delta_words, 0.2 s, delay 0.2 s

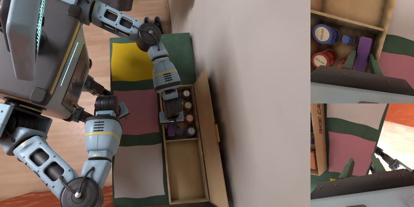R -165 882 164, 4 100 -8, -88 0 -48, 50. L 80 993 156, 3 97 -26, -100 1 -8, 38. Base. Camera 1039, 0 96 27, 100 0 0

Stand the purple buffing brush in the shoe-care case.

R right 0 L up 20 away 1 tipaway 0 B500500500
